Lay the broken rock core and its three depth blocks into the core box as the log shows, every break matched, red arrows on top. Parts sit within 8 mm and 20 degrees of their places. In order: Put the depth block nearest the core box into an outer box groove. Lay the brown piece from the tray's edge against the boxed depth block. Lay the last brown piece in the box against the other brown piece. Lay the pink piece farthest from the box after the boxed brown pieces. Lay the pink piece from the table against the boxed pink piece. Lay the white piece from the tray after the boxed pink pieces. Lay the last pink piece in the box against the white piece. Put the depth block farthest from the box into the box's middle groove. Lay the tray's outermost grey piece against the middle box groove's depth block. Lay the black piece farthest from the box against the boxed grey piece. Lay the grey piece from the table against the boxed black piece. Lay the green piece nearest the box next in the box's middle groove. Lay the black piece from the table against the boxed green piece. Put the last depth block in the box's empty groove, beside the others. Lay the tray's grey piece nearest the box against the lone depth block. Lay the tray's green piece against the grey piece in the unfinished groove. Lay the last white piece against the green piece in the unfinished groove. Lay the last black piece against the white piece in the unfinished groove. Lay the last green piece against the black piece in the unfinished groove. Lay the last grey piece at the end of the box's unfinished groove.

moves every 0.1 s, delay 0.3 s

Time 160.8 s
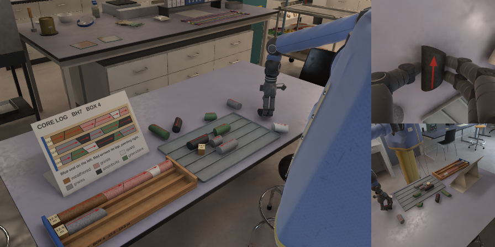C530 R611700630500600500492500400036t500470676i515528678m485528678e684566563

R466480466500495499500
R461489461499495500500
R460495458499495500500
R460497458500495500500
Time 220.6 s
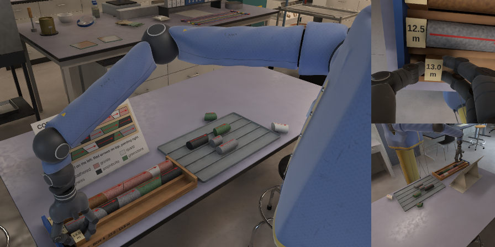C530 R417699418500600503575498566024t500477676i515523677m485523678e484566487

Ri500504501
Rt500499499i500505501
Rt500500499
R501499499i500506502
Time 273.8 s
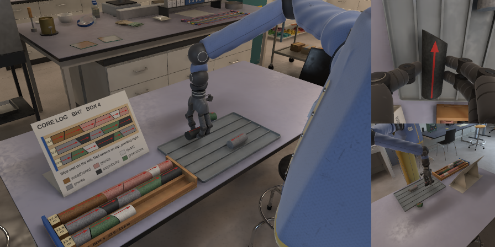C530 R514686556499600501561501421036t500471675i515529677m485529678e608552580

R476497448499499500500e457501492
R477497449e455502489
R475496448e454500488
R476498448500499500500
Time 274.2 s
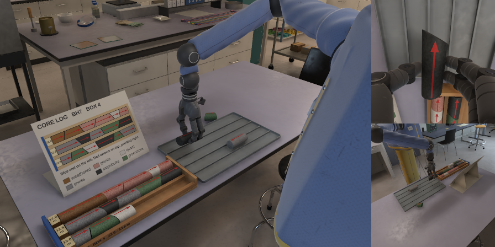C530 R504683536500600501562501421036t500471675i515529677m485529678e592550578

R476496450
R476498448
R475498449e455504481
R476497450499499501500e455502477
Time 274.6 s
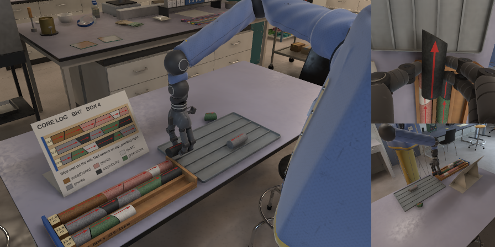C530 R494682515500600501563500422036t500471675i515529677m485529678e572550573

R477497450e455502475
R476497448500499500500
R475498448500499500500
R476501449
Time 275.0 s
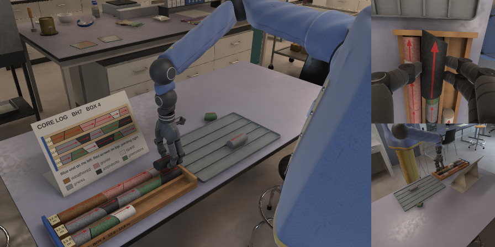C530 R484683494500600500563500422036t500471675i515529677m485529678e552552564

R478503454e463507472
R482508460
R487511469
R492512483
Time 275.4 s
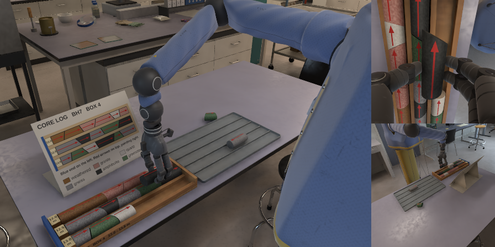C530 R473683473501600500564500423036t500471675i515529677m485529678e532554552

R497510492
R500504497
R500499499500499501500
R500497499
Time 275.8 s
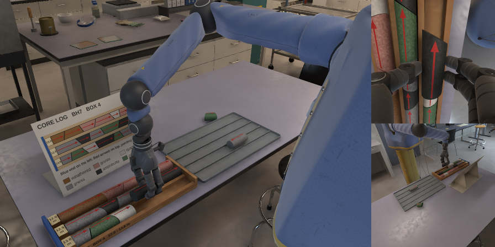C530 R467688460501600500564500423036t500471675i515529677m485529678e521558543

hold
R500501499
R499507500501500501500
R498512500502500502500
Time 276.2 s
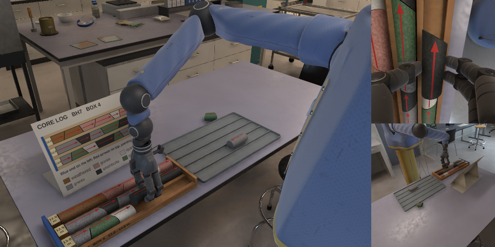C530 R467690460500600500565500424036t500471675i515529677m485529678e520559542

R497513498502500503500
R498511496502499502500
R498509495
R498504496501500501500
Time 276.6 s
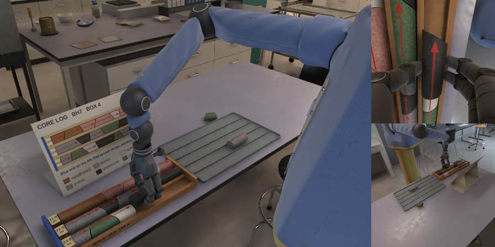C530 R466693460499600501565502424036t500471675i515529677m485529678e520562542

hold
hold
hold
R500499499t500514496i500488497m500488497
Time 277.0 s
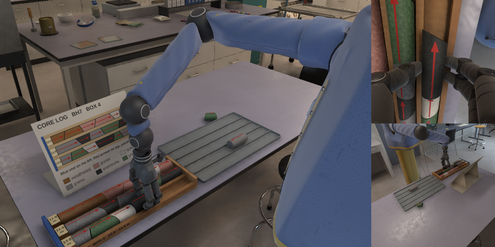C530 R465698459497600503565504424036t500471675i515529677m485529678e518565540

Rt500500499i500499500m500499500
Rt500499500i500501500m500501500
Rt500498500i500503500m500503500
Rt500498500i500503500m500503500
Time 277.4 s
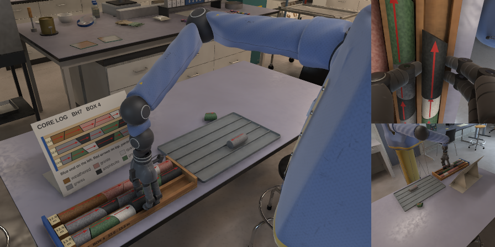C530 R465698459497600503565505424036t500470676i515529678m485529678e518565540

Rt500497500i500504500m500504500
Rt500497501
Rt500497501
R500498499t500497501e499497499
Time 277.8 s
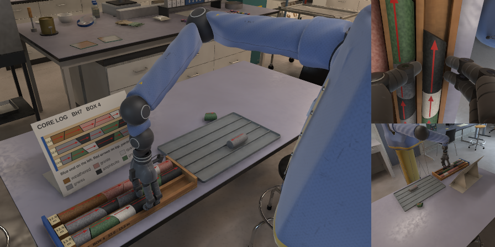C530 R465698459496600503565505424042t500468676i515532678m485532678e518565540

R500497499t500497501
R500491499t500497501
R501482499t500497500
R504473506t500498500
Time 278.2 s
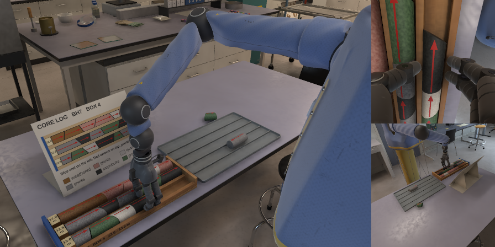C530 R465698459496600503565505424045t500467676i515534678m485534678e518564540

R509468518500501500500
R515472535500503500500t500501500
R522482550500505499500e544484537
R525492559500506499500e550490538
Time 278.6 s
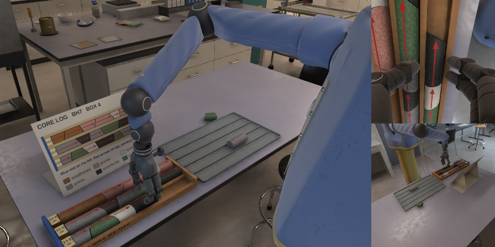C530 R466690461496600503565505424048t500464676i515534678m485534678e519560541

R526496563500507499500e555496538
R526500562500507499500e556500535
R525498562500507499500e557497532
R526499564500507499500t500499500e560498530
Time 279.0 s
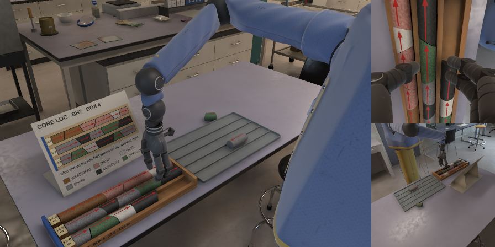C530 R475684483497600503559505420047t500464676i515534678m485534678e536552555

R527499562500507500500e560500526
R527498563500507500500e558499522
R526498563500507499500e554500518
R526499564500507499500e553502515
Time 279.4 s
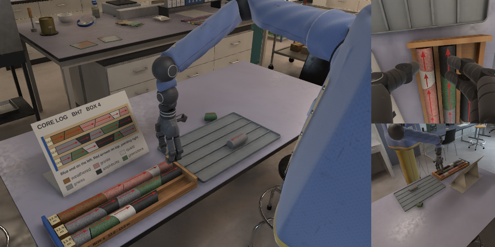C530 R485684510498600503551503414047t500464676i515534678m485534678e560552568

R526499562500507499500e550502512
R526498563500507500500e547501509
R526498563501507500500e544502507
R527499563501507500500e540502505
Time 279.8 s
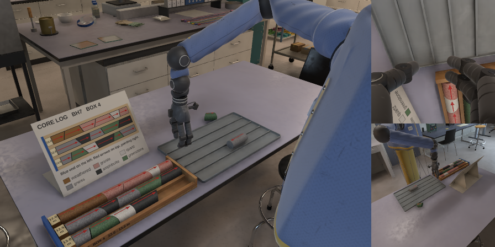C530 R496684537498600502542502409048t500464676i515534678m485534678e583551576

R526498562500507499500e537503504
R526497563500507500500e532502502
R526499563500507500500e530504502
R526498563501507500500e525504501
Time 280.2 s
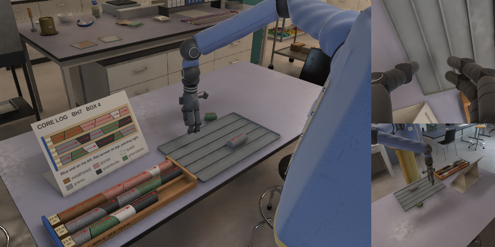C530 R507684564499600501533502405048t500464676i515534678m485534678e603552580

R527498564501507499500e518502500
R526500561501507499500e514505500
R524500559500507500500e510505500
R522503553501506500500e502504500
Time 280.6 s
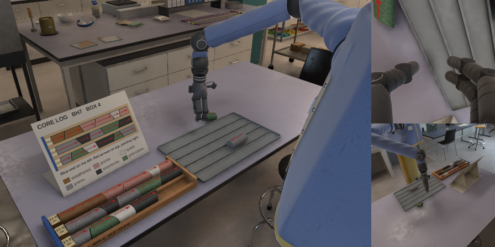C530 R518683591499600500523500403048t500464676i515534678m485534678e616552581

R520510545501505500500
R513513531501503500500
R507515517501502500500
R502511506
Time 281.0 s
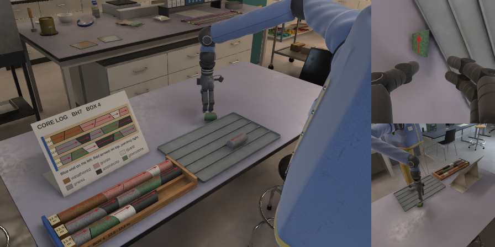C530 R528685616500600500514500401048t500464676i515534678m485534678e622553580

R501505500
hold
hold
R503505500496500499500
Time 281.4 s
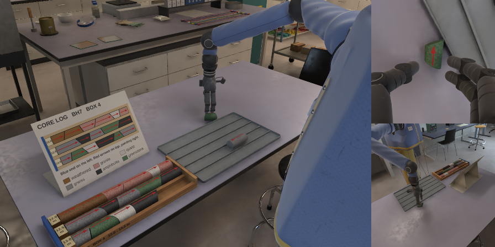C530 R531691623500600500511500401048t500464676i515534678m485534678e620556581

R506513501491500499500t500503500i500498500m500497500
R505520501488500499500t500501500i500501500m500500501
R503521500488501499500t500503500i500498500m500498500
R501517500491501499500t500499500i500500501m500501500
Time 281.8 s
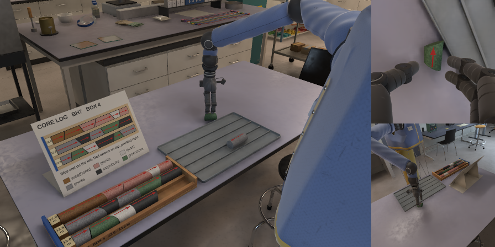C530 R532693623501600496511496401048t500464676i515534678m485534678e619557581

R501512499495500499500t500499500i500500501
R501505498t500499500i500501500
R501500498
R501498499500500500500i500500499
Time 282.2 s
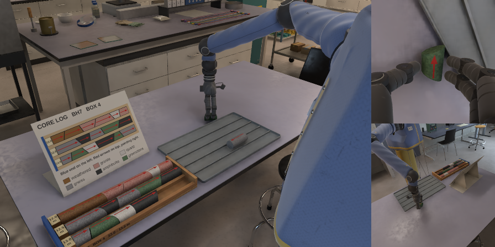C530 R533702623502598481510481402045t500465676i515533678m485533678e610562580

hold
hold
hold
hold
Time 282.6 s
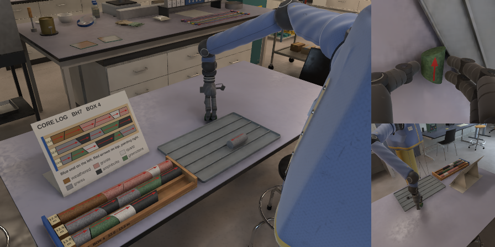C530 R533703623502598480511480403046t500465676i515534678m485534678e608564580

R501498498
R502498498
hold
hold
hold
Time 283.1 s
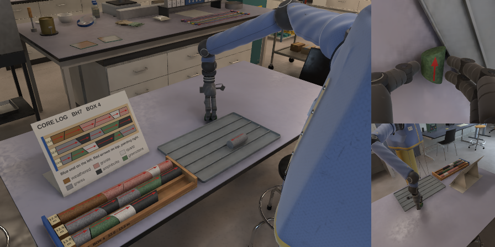C530 R533703623502598480511480403046t500465676i515533678m485534678e608564580

Rt500505500i500496500m500495500
hold
Rt500505500i500496500m500495500
Rt500499500i500496500m500495500
Ri500496501m500499500
Rt500506499i500497500m500496499
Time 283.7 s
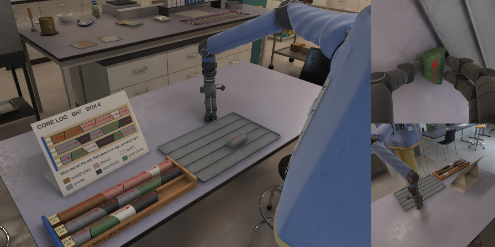C530 R533703623502598480511480403040t500468677i515531678m485530678e608564580

Rt500519494i500490497m500488496
Rt500530489i500482493m500479493
Rt500531487i500479492m500477492
Ri500478492m500476492
R499497501
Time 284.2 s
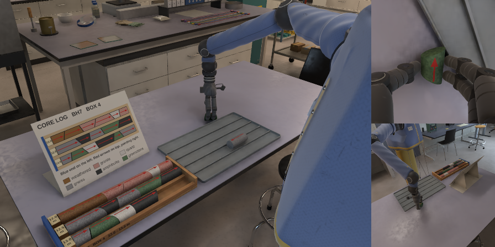C530 R533703623502598480511480403038t500468677i515528678m485529678e608564580

R496495504t500529489
R493495507e480500497
R493497508e478502498
R494499506
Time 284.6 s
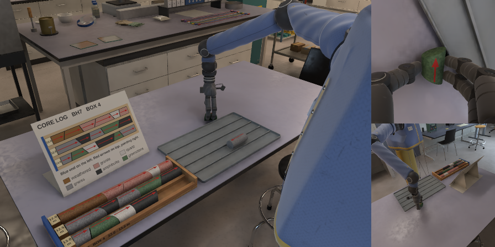C530 R533703623502598480511480403036t500470676i515528678m485529678e608564580

hold
hold
hold
hold
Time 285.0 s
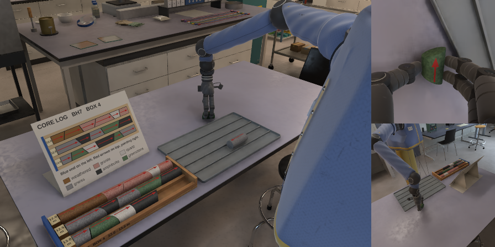C530 R530703627502598480511479403036t500470676i515528678m485529678e602564580

hold
hold
hold
Rt500522492i500483494m500482494
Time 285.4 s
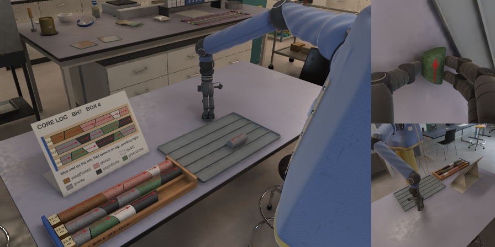C530 R530703627502598480511480403036t500470676i515528678m485529678e602564580

Rt500508498i500494499m500494499
R500497498501500500500t500499500i500501500m500501500
R500497498503500500500t500498500i500502500m500502500
R501498498507500501500t500497500i500503500m500503500
R502499497511500502500t500497500i500504500m500504500
R502500496513500502500
R501500496512500502500t500499500i500503500m500503500
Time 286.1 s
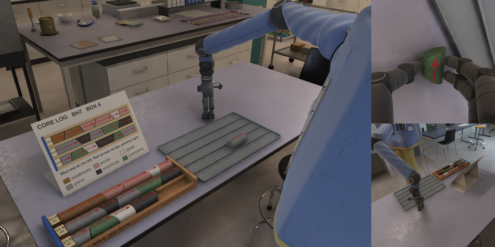C530 R530703627502598481511481402040t500468676i515530678m485530678e603563580

R500499497507500501500t500499500
R500498499503500500500t500499500
hold
hold
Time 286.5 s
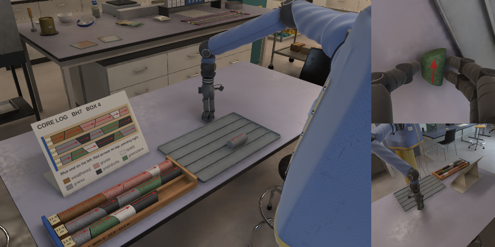C530 R530704627500600498511498401046t500465676i515534678m485534678e613561581

hold
hold
R501498498t500504501i500495500m500494500
hold
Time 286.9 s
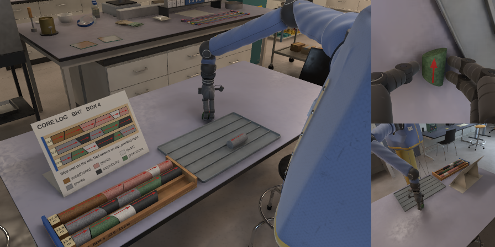C530 R530704627500600500511500401048t500464676i515535678m485535678e614561581

Rt500504500i500495500m500494500
Rt500506500i500495500m500494500
Rt500501500i500495500m500499500
Rt500506498i500496499m500495498
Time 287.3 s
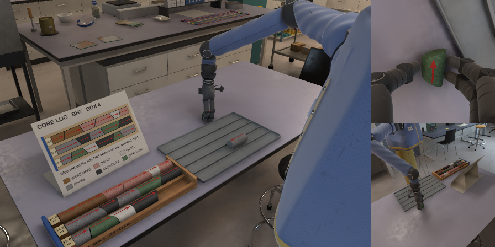C530 R530704627500600500511500401042t500467677i515532678m485531678e614561581

Rt500517494i500488496m500486495
Rt500528489i500480493m500478493
Rt500530488i500477492m500476492
Rt500530488m500476492
R500492499
R500484499
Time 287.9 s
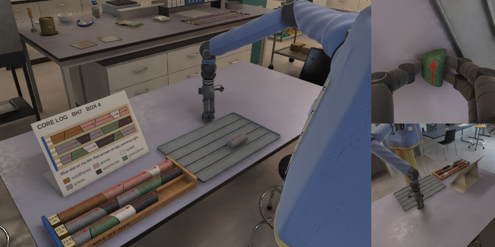C530 R530704627500600500511500401036t500470676i515529678m485529678e614561581

R500472498i500477492
R500461497500499500500
R498458489500498500500
R493463475500497500500e507485500
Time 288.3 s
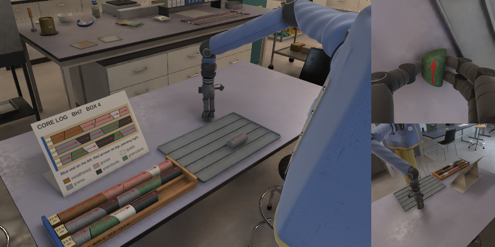C530 R530701627500600500511500401036t500470676i515528678m485529678e615560581

R488472461500495500500
R485483452500494499500
R484493446499494499500
R483497444499494500500e492499500
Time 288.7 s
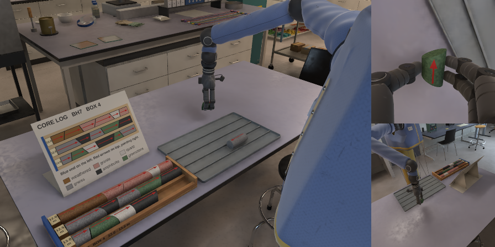C530 R529686622499600501514501401036t500470676i515528678m485529678e621554581

R483498444499494500500e489499500
R483497445499494500500e486500500
R483497445499494500500e483500500
R483498444499494500500e481500500
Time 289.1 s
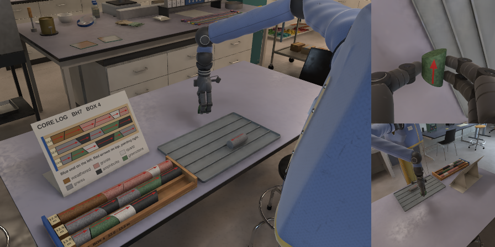C530 R522682601500600501522501402036t500470676i515528678m485529678e620552581

R484498445499494500500e478501499
R484498445499494500500e477501499
R483498445499494500500e476502499
R483497444499494500500e472501498
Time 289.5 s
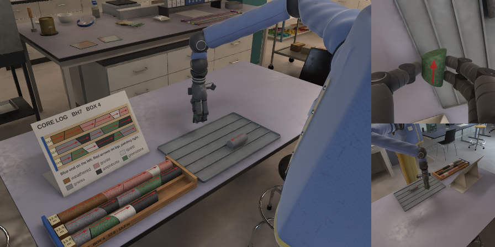C530 R515682578500600501531501405036t500471676i515528678m485529678e614551580

R483498445500494500500e469500497
R483498446500494500500e467500496
R483498444499494500500e466502495
R484498445499494500500e464503493
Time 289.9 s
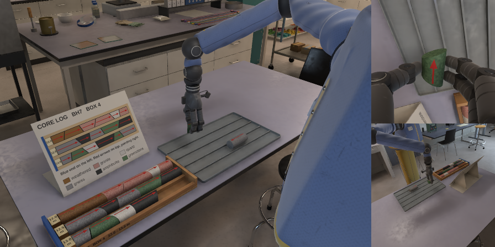C530 R508682556500600500539500408036t500471676i515528678m485529678e603551580

R484498446499494500500e461501491
R483498445499494500500e461501491
R483497445500494500500e459503489
R483498446500494500500e458503487
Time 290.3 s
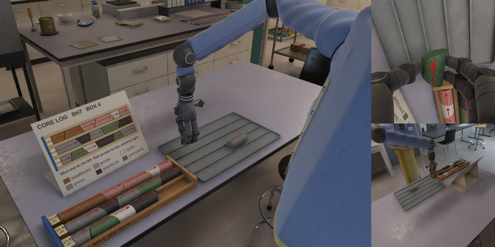C530 R501682533500600500547500411036t500471676i515528678m485529678e588551577

R483499445499494500500e455503483
R483497445499494500500e456502482
R483498444500494501500e455504480
R483499445500494501500e456506478
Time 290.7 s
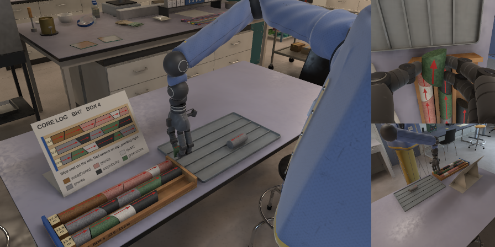C530 R494682511500600500554500416036t500471676i515528678m485529678e569551572

R485504449499495500500e458508477
R488508455499495500500
R490509467
R495515479500498500500
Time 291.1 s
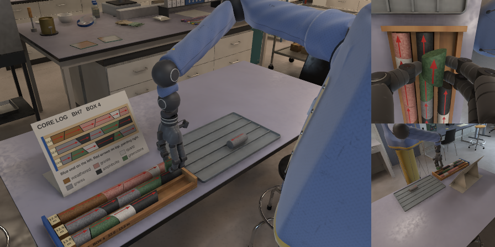C530 R486682488499600500561501421036t500471676i515528678m485529678e549552563

R497510491
hold
hold
hold
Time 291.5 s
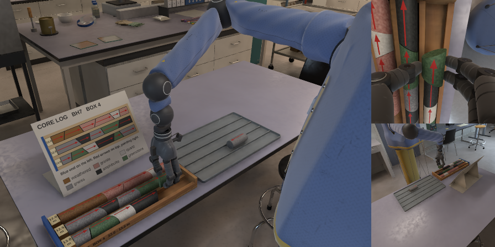C530 R482687474500600500565500424036t500471676i515528678m485529678e536556555

R500506498501500501500
R499514498502500502500
R499518498502501502500
R498516497502501502500
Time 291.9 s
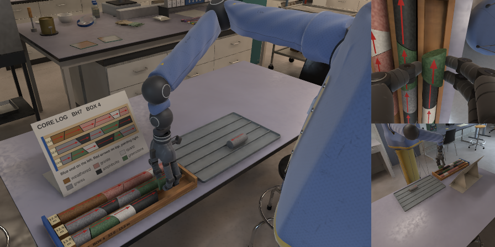C530 R482689473500600500565500424036t500471676i515528678m485529678e536558555

R498513496
R497508496501500501500
R499503497501500501500
hold
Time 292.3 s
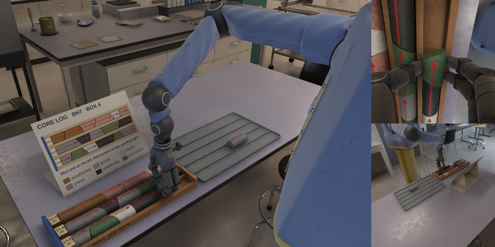C530 R481696472498600502564503424036t500471676i515528678m485529678e534563553

R501499499
hold
hold
Rt500515496i500488497m500488497
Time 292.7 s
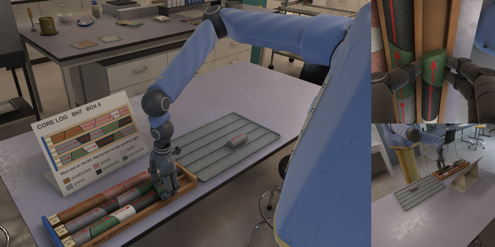C530 R480699472496600503564505424036t500470676i515528678m485528678e532565552

Rt500499500i500499500m500499500
Rt500499500i500501500m500501500
Rt500498500i500503500m500503500
Rt500497500i500504500m500504500
Ri500504500m500504500
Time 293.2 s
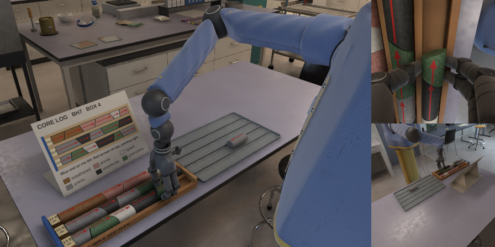C530 R480699472496600503564504424037t500469677i515528678m485529678e533565552

Rt500496500i500504500m500504500
Rt500496500i500504500m500504500
Rt500495500
Ri500503500m500503500
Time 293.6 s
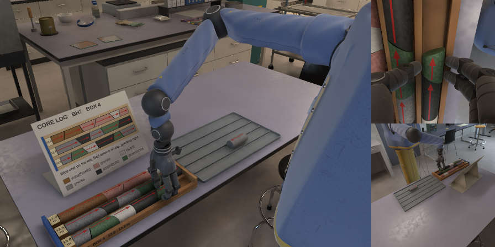C530 R480698472496600503564505424041t500468676i515531678m485531678e533565552

Rt500495500
R500498499
R500492499t500495501i500501501m500501501
R500483499t500495501i500500501m500500501
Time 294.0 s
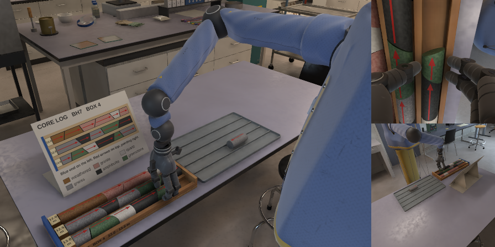C530 R480698472496600503564505424045t500467675i515534677m485535678e532565552

R504474503500503500500i500498500m500498500e508482507
R510468511500507500500t500501501i500498500m500498500e515477512
R519470519500513500500i500499500
R525480526500521500500
